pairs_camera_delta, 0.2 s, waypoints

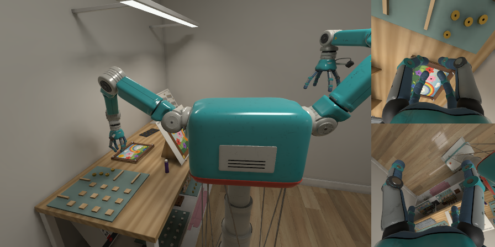R 654 -177 940, 4 94 35, -99 -1 15, 126, tips 0 -73 123, 72 0 123, 0 72 123, -72 0 123. L -391 150 1157, 4 94 34, -68 28 -68, 30, tips 0 23 123, 21 0 123, 0 -21 123, -21 0 123. Base. Camera 654, -4 -94 -35

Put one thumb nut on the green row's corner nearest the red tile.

R: position x=+0 y=+0 z=+0 index index_x=+0 index_y=+0 index_z=+0 ring ring_x=+0 ring_y=+0 ring_z=+0 | L: position x=-38 y=+10 z=-25 rotation rx=-0.1 ry=-1.8 rz=-0.6 grip=+4 thumb thumb_x=+0 thumb_y=+2 thumb_z=+0 index index_x=+3 index_y=+0 index_z=+0 middle middle_x=+0 middle_y=-3 middle_z=+0 ring ring_x=-2 ring_y=+0 ring_z=+0 | base forward=+0 left=+0 turn_left=+0.0
